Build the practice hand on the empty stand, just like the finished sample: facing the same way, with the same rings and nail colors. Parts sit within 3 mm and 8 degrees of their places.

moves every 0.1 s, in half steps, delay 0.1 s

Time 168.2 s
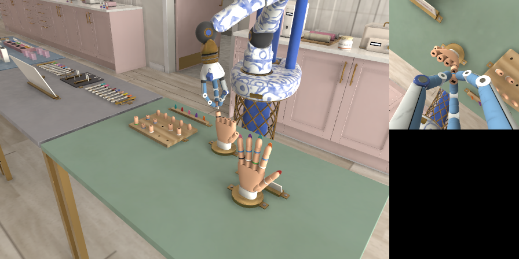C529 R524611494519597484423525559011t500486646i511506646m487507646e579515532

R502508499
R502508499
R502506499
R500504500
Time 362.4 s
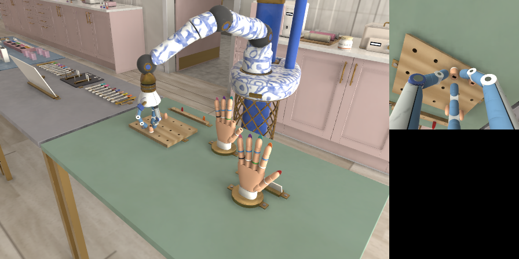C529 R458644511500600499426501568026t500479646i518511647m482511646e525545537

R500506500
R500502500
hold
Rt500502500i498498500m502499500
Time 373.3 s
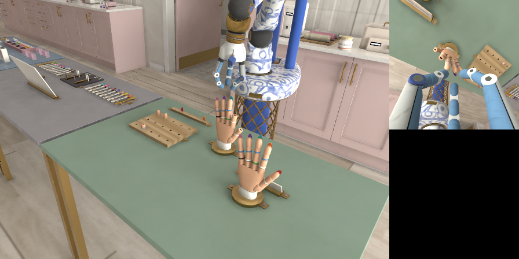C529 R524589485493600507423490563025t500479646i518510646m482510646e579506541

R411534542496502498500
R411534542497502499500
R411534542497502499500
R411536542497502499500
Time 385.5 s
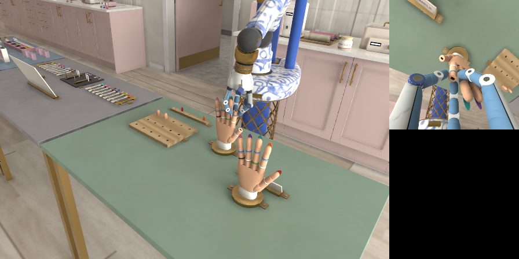C529 R540610481492600505423491563021t500479646i516509646m485508646e586511536

R502458499i501501501
R502444503i501501501
R499442513499496498500
R491448527499492498500t500504500i496498500m503499500
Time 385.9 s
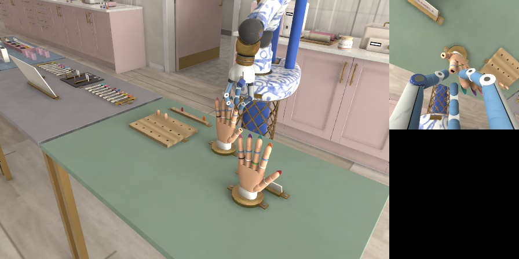C529 R540600482492600505422491562024t500480647i517510647m483510646e586507541

R482464547499488498500t500505500m504498500
R476484563501486497500
R467506575501484497500t500504499i495498498m504498499
R462522586500482496500t500501500i499500500m501499500
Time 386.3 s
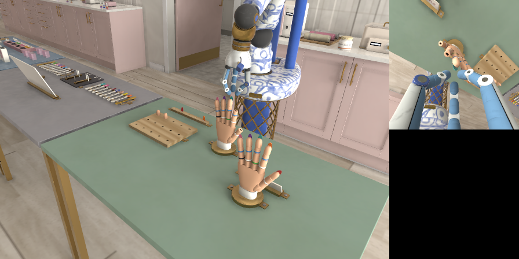C529 R536596492493600503417493555015t500485647i514508647m486508646e583499550

R461534588500480496500
R462540586499480498500t500499500
R463546583499482498500
R463550583501482497500
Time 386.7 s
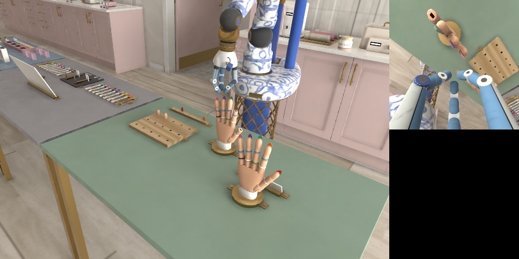C529 R527604511495600501409496542014t500485647i513508647m487507646e576495557

R465554579500482496500
R466560576501484497500
R468566573501484497500
R471572563499486498500
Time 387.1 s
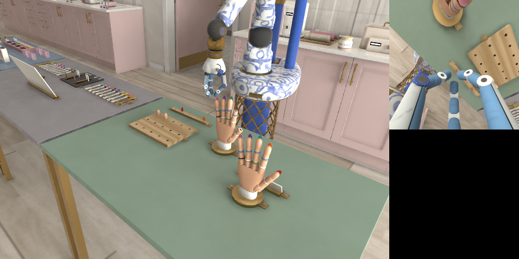C529 R520617528498600500404498530014t500485646i513508647m487507646e567496557

R478578554499488498500
R482578542499490498500
R488570526
R495556515500498500500
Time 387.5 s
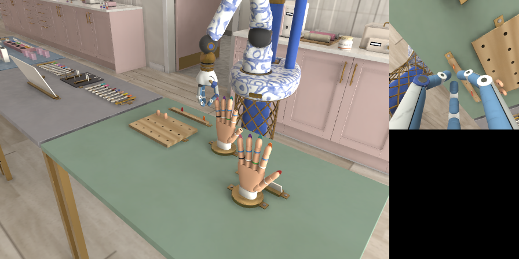C529 R515634538500600499402500521014t500485646i513508647m487507646e553503552

R499538506
R499522503
R500508500
hold
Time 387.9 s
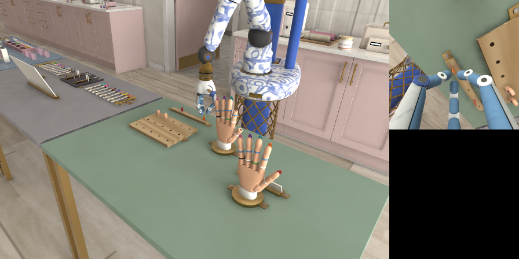C529 R514641540499600499402500521014t500485646i513508647m487507646e548506550

R502500499
hold
hold
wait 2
R500504500e500506493
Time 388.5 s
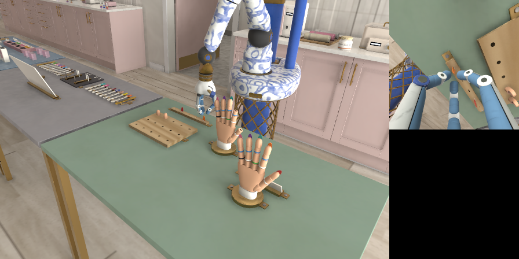C529 R514641539499600499402500521014t500485646i513508647m487507646e548506550

R500512500
R502520499499498498500
R501526502
R499522503
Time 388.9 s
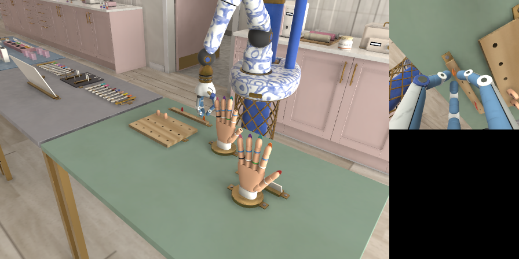C529 R515645539500600499402500520014t500485646i513508647m487507646e545509549

R500514500
hold
R500502500
hold
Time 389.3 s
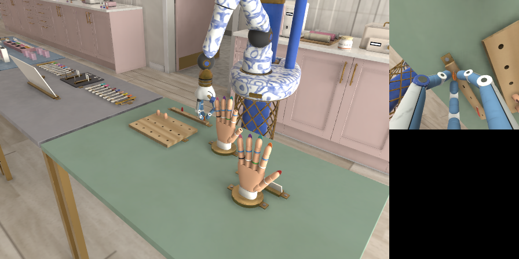C529 R514647539500600498402500520014t500485646i513508647m487507646e543510548

Rt500505500i496497500m504498500
hold
Ri496497500m504498500
Rt500505500i495497500m504498500
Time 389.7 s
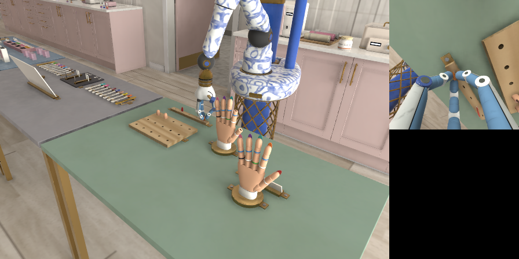C529 R515647539500600498402500520005t500490646i509505647m490506646e543510548

Ri495498500m504498500
Rt500501500i499500500m504497500
Rt500503498i495497496m504497497
Rt500508495i489493492m510494493
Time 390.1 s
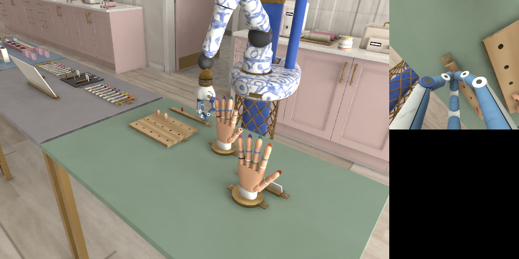C529 R515647539500600498402500520002t500491647i508504647m492504647e543510548

Rt500510494i487493491m511494492
Rt500509495i488493492
Rt500508496i488493493m510495494
hold
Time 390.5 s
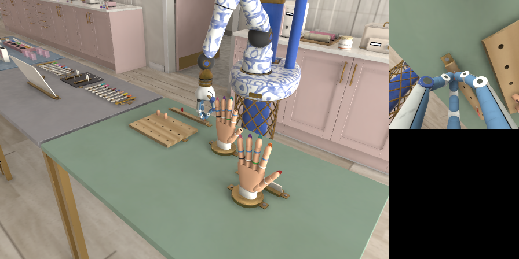C529 R515647539500600498402500520000t500492646i507504646m493504646e543510548

hold
R500490500
R498480501
R488476500
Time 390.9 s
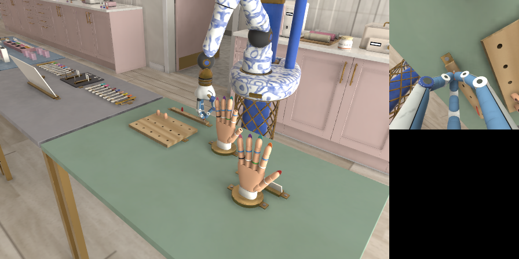C529 R514645539500600498402500520000t500492646i507504646m493504646e545509549

R472476504
R447476505
R425476509
R410480512
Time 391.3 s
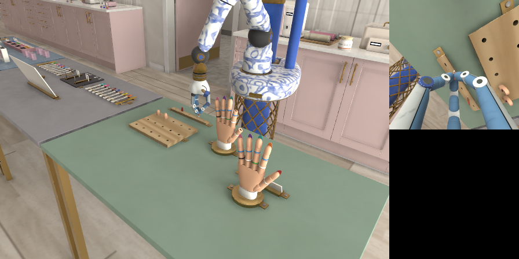C529 R504640541500600498402501520000t500492646i507504646m493504646e544508550

R400482511
R396484512
R402488513
R415496511
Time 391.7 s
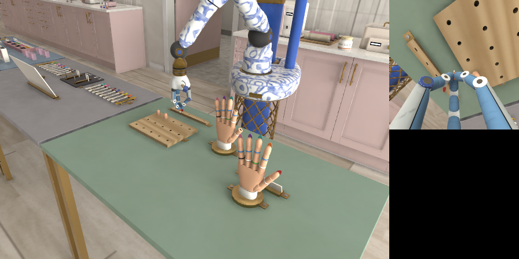C529 R479636544501600499402501520000t500492646i507504646m493504646e535514551

R433502510
R458506505
R478510502
Rm510496495
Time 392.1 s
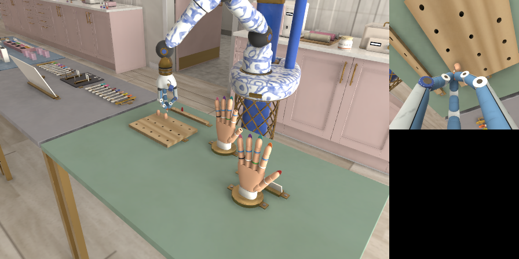C529 R471638545500600499402500520000t500492646i507504646m493504646e528519552

hold
R500500500i489492493m510496494
hold
hold
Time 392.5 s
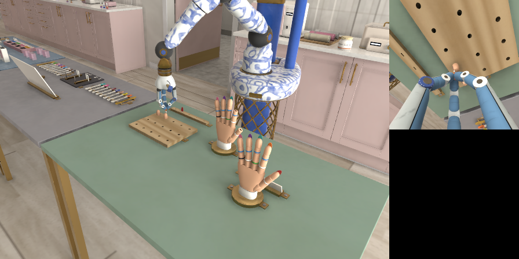C529 R471638545500600499402500520000t500492646i508504646m493504646e528519552

hold
hold
R503502501500498500500
R504506502498492501500
R505508504499490503500
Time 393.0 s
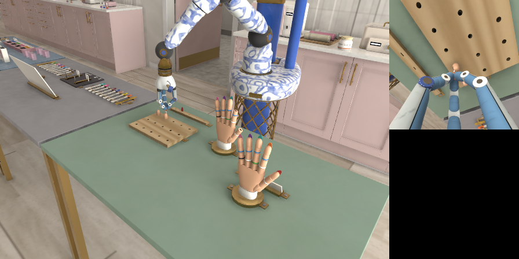C529 R471639545499600498401500517000t500492646i508504646m493504646e528519552

R502508503499494503500
R500508500
R499510498
R499508498
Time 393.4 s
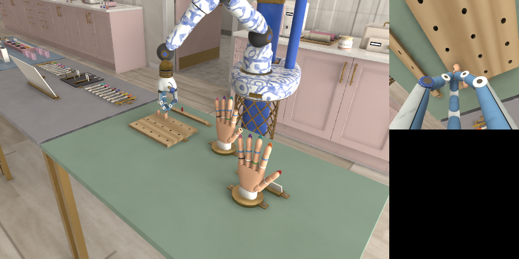C529 R471641545498600498401499515000t500492646i508504646m493504646e527520552

R499506498
R500506500
R500506500
R500504500
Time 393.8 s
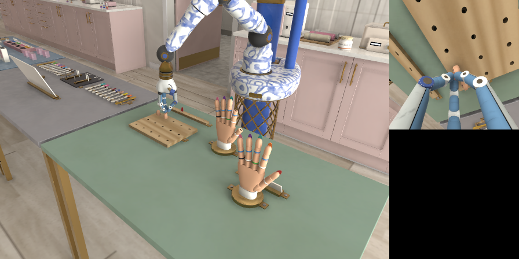C529 R471642545498600498401499515000t500492646i508504646m493504646e527521552

R500502500
R501502502
R501502502
hold
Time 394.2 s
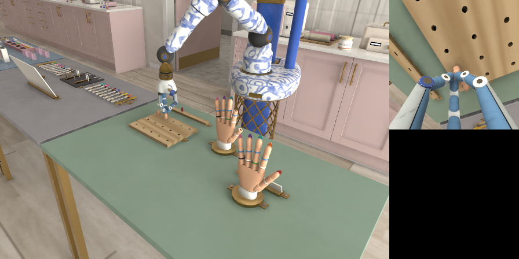C529 R471643545498600498401499515000t500492646i508504646m493504646e526521552

hold
R500500500
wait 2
Rt501507496i489493493m509497495
Rt500503498i495497497m504498498
Rt500499500i501500500m499500500
Rt500499500i501501500
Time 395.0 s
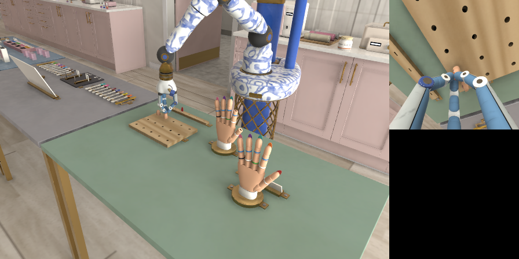C529 R471643545498600498401499515002t500491646i508504647m492504646e526521552

Rt500499500i502501500m499501500
Rt500498500i502501500m498501500
hold
hold
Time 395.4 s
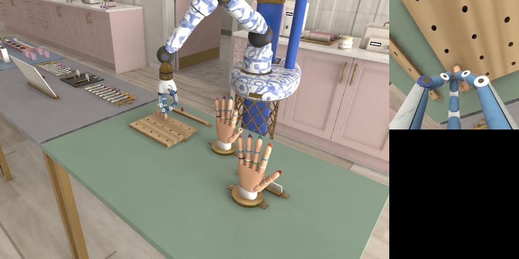C529 R471643545498600498401499515005t500489646i510505646m491505646e526521552

Rm500501500
R500500500500502500500t500494500i507504500m495503500
R499500498500506500500t500491500i511507500m492505500
R499500498500510500500i509506500
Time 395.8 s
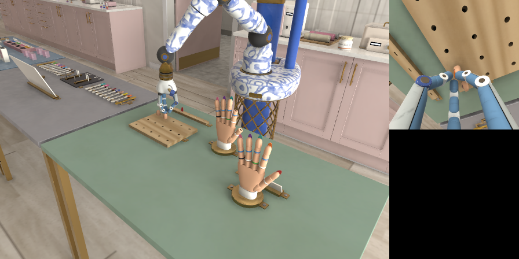C529 R471643545498600498401499517016t500484646i515508646m487508646e526521552

R499498498501516497500i504503500
R499498498501522497500t500498500
R496498498500528500500
R496498498500532500500i499500500
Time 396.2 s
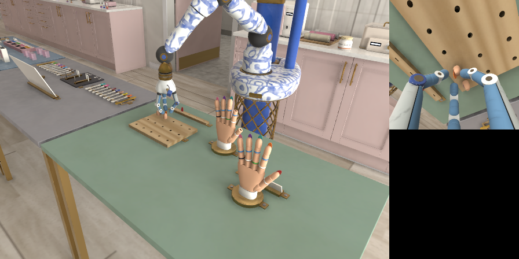C529 R471642545499600498406500533026t500479646i519511646m482510646e527522550

R498498497500534500500
R498498497500534500500
R498498497500532500500
R497498499502528499500
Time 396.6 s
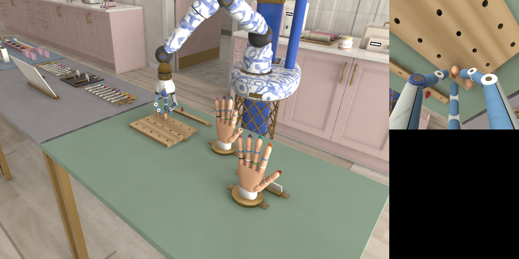C529 R470642544499600498417500556026t500479646i518511646m482510646e528523548

R499500498502522499500
R499500498500516500500
R499498498500510500500
R500498500500506500500
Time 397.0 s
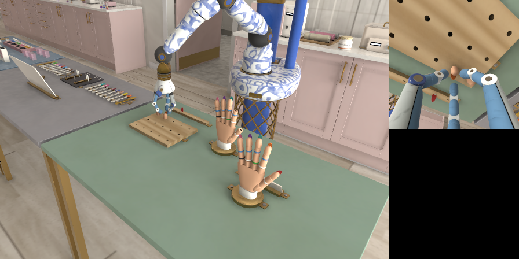C529 R470642544500600499425501566026t500479646i518511646m482510646e529524546

hold
hold
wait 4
R499506498
R499514498
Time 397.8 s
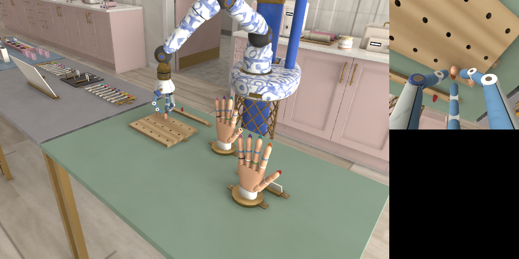C529 R470642544500600499426501567026t500479646i518511646m482510646e528525546

R499524498
R499530498
R499526498
R500518500500502500500
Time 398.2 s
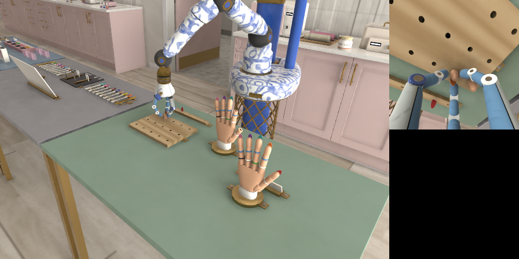C529 R470648543500600499426501567026t500479646i518511646m482510646e526528545

hold
hold
Rt500502500i498499500m502499500
Rt500504500i496498500m504498500
R500500500t500504500
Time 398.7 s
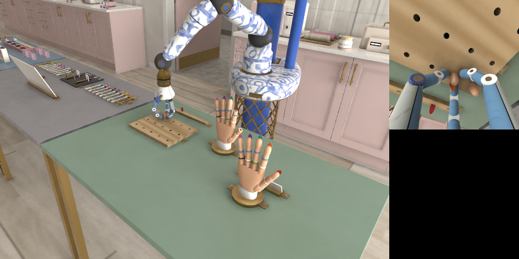C529 R470649543500600499426501568023t500481646i517510646m483510646e526529545

Rt500504500i496497500m504498500
Rt500504500i496497500m504498500
Rt500504500i496497500m504498500
Rt500500499i499499499m501499499
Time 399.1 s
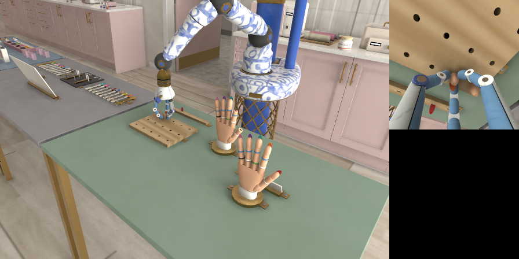C529 R470649543500600499426501568015t500485647i514508647m486508647e526529545

Rt500506497i492495495m509495495
Rt500512493i484491490m516491490
Rt500516492i481489488m520489488
Rm519489488
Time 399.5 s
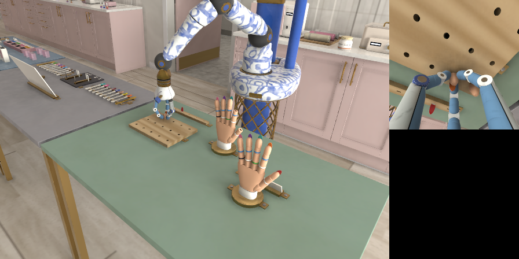C529 R470649543500600499426501568012t500486646i513507646m488507646e526529545

Rt500514493
Ri481490488
hold
Rm518490489
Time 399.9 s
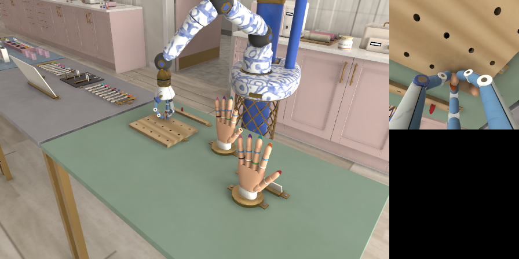C529 R470649543500600499426501568012t500486645i512507646m488507646e526529545

R500498500
R500490500e508496495
R500478500
R502458496
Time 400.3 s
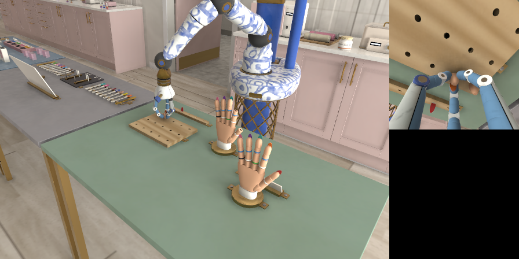C529 R470646543500600499426501568012t500486645i512507646m488507646e527528545

R506440494
R518422484501500502500
R529412472
R543414459501500502500
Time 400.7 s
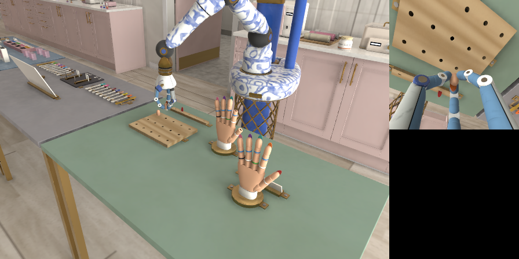C529 R474631540499600499426500568012t500486645i513507646m488507646e537517545

R552422451503500501500
R559430444504500502500
R566438439
R569444437503500501500
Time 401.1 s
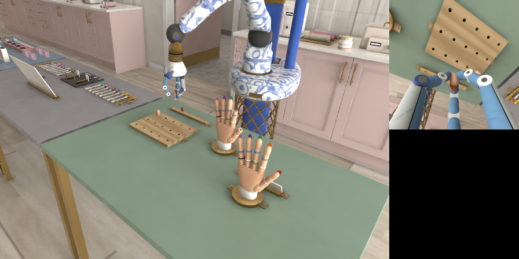C529 R487615528497600501426497568012t500486645i513507646m488507646e553508545

R571450436504500502500
R571454433504500502500
R573456432503498501500
R571456433503498501500
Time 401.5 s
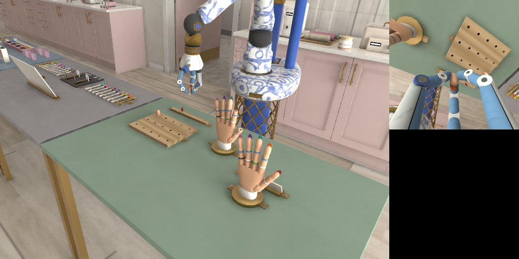C529 R502605514495600503426494567012t500486645i513507646m488507646e567503546

R571456433504500502500
R573456432
R573458432501500502500
R573460432504500502500
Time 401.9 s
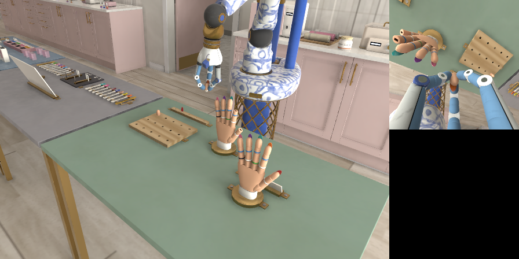C529 R518595500493600505426491567012t500486645i513507646m488507646e578502546

R575464431504500502500
R575474431
R571486436501500502500
R558506446504500502500
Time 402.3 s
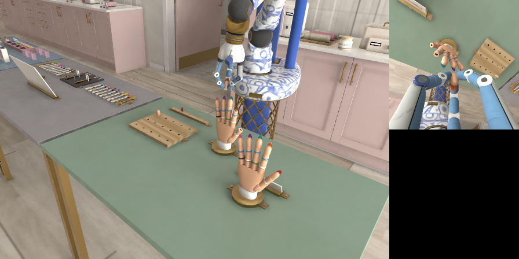C529 R536589484490599508427488567011t500486645i512508646m488506645e586504543

R544526458e524530471
R526542474
R511550491
R502542499i482487488m518493490
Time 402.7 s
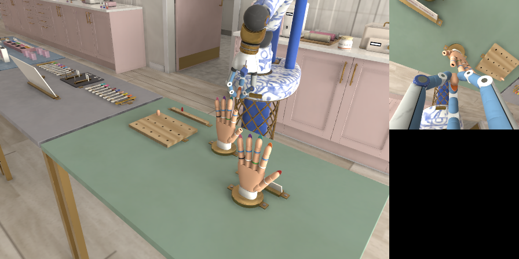C529 R541597479490599509427487567011t500486645i511509646m488505645e590510537

R498528501
R498514501
hold
hold
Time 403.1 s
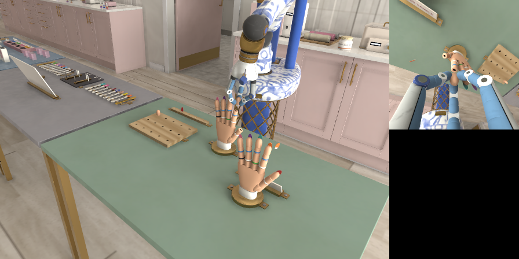C529 R541601479490599509427487567011t500486645i512507646m488506646e589511536

hold
hold
hold
hold
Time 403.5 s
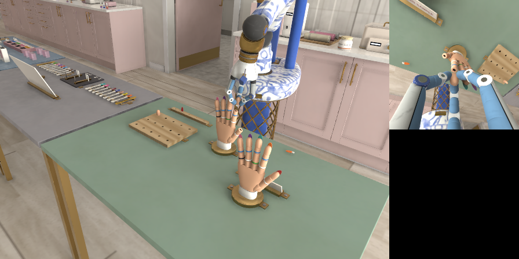C529 R541601479490599509427487567011t500486645i513506646m489507646e589511536

hold
hold
hold
hold
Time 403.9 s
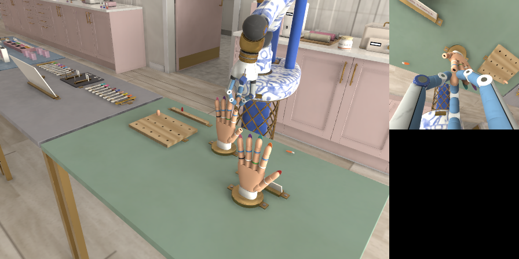C529 R541601479490599509427487567011t500486645i513506646m489508646e589511536

R500500500499508503500
R500504500499524506500
R500506500497534507500i480491488m516489489
R500506500497536507500
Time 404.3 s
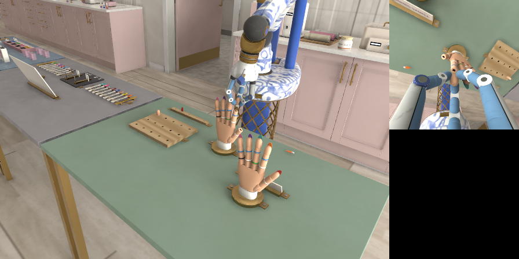C529 R541602479488599509441486580011t500486645i513506646m489507646e591512535

R500508500496526505500
R498508501498512501500
R498508501
R498508501t501513493m518493489
